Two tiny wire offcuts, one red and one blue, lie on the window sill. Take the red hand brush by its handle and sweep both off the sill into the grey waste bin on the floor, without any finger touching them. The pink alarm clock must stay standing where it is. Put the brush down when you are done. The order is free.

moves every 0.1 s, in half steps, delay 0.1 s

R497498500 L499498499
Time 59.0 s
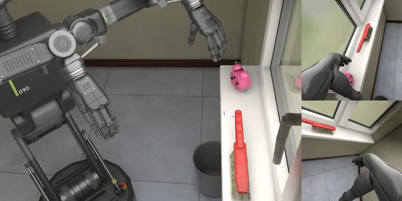C545 R453665404500600500561500421096t515488623i521606624m504606625r487607622l472604602e368616382 L527666474500600500439500579096t515512623i521394624m504394625r487393622l472396602e486655556

Lt507496501i500497499m500499500
Lt537474501i501491496m500491499r500496499
Lt558443487i503475486m500478495r499487495l497496497
Lt551418467i505469479m500461482r497472485l494491493
Lt512411453i505470475m500464479r495469480l490484486
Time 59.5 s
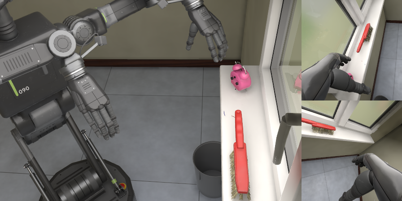C545 R453664404500600500561500421096t515488623i521606624m504606625r487607622l472604602e368616382 L527666474500600500439500579090t551490624i522386621m504384624r487388620l471395602e486655556

Lt487437463i503485485m500480487l491484485
Lt479467480i501496495m500493493r498491492l494492492
Lt488490495i500501501m501500499l497497496
Li499518510m501510507r500504504l499500500
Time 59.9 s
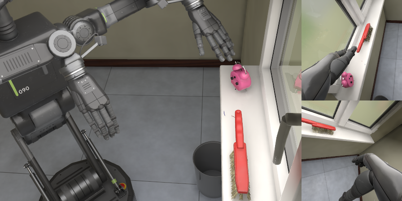C545 R453664404500600500561500421096t515488623i521606624m504606625r487607622l472604602e368616382 L527666474500600500439500579031t563402578i526360602m504350606r483358601l462381591e486655556

Lt501502502i498541510m501535515r502523513l501508504
Lt504504503i497552501m500551509r503547512l504527508
Lt505505503i498539492m500547500r503551503l506542502
Lt504503500m500532492r502538494l505536496
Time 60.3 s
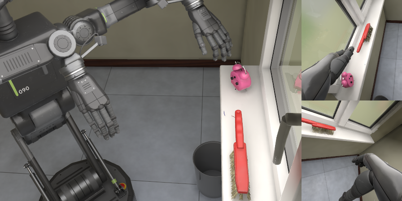C545 R453664404500600500561500421096t515488623i521606624m504606625r487607622l472604602e368616382 L527666474500600500439500579000t561401578i524401613m505383619r484382614l463393598e486655556

hold
Lt501501500m500507497
Lr500503497l501503497
L494512497l501503497
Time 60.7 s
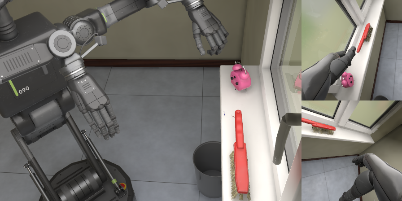C545 R453664404500600500561500421096t515488623i521606624m504606625r487607622l472604602e368616382 L527666474500600500439500579000t564404579i523419605m505415611r486420608l468429594e486655556

L492536494501502499500l500502498
L489566489501504499500
L486590483504508499500
L487592479508516497500
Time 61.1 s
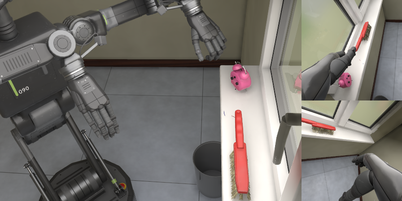C545 R452664404500600500561500421096t515488623i521606624m504606625r487607622l472604602e368616382 L526673473500600500440500580000t564405579i523419605m505416611r486421606l469431591e487666553

L490576473514526494500
R496498499 L496550470518534493500e508470494
L499532470520538492500e516474482
L503520472518538493500
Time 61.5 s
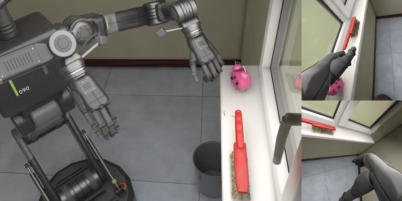C545 R453665404500600500561500421096t515488623i521606624m504606625r487607622l472604602e368616382 L525689468504600509453494588000t564405579i523419605m505416611r486421606l469431591e488673551

L504516470518538493500
L504512470518536493500
L503508472517536492500
L501506473517536492500
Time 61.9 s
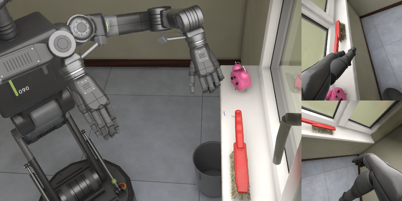C545 R453665404500600500561500421096t515488623i521606624m504606625r487607622l472604602e368616382 L526693463513597520477484596000t564405579i523419605m505416611r486421606l469431591e492677541

L503504475520538492500
L504502476520538492500
L504502476518536493500
L503502477518536493500
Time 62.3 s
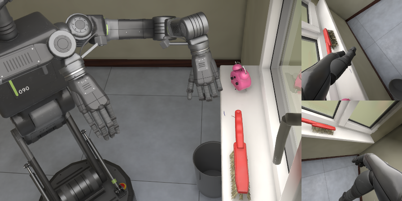C545 R453665404500600500561500421096t515488623i521606624m504606625r487607622l472604602e368616382 L528694457526593528504470595000t564405579i523419605m505416611r486421606l469431591e496680527

L503500477518536493500
L503500477520538492500
L501500476520536492500e509484466
L501500476518536493500e508474475
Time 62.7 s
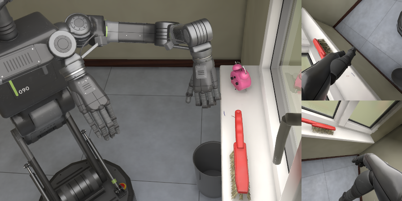C545 R453665404500600500561500421096t515488623i521606624m504606625r487607622l472604602e368616382 L530695453538587532526457586000t564405579i523419605m505416611r486421606l469431591e498679518

L504500479517536492500e508476475
L504500479517538492500e507480473
L503502477518536493500e506480472
L503500477518536493500e504482470
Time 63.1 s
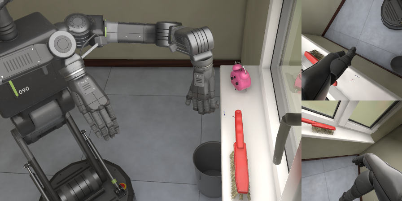C545 R453665404500600500561500421096t515488623i521606624m504606625r487607622l472604602e368616382 L531696449549581532542446573000t564405579i523419605m505416611r486421606l469431591e499675514

L501500479518536493500e503486472
L501500479518538493500e503480475
L504500479518536493500e503478475
L504500479517536492500
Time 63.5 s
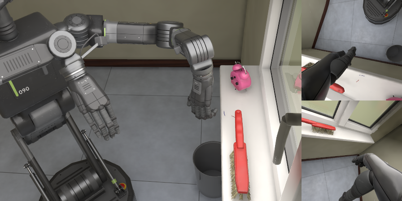C545 R453665404500600500561500421096t515488623i521606624m504606625r487607622l472604602e368616382 L533696444561574528556435552000t564405579i523419605m505416611r486421606l469431591e500671508

L503502480517536492500
L503500480518536493500e500488475
L504500479520538492500e500480477
L506498480518538493500e500482480
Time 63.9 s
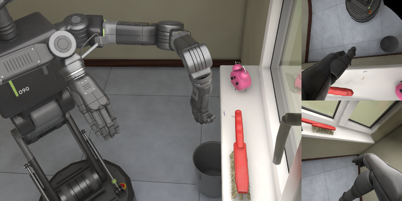C545 R453665404500600500561500421096t515488623i521606624m504606625r487607622l472604602e368616382 L535696439571568520562427528000t564405579i523419605m505416611r486421606l469431591e500669503

L504500482518536493500e499490479
L504502482518536493500
L504500479518536493500
L504500482517534492500
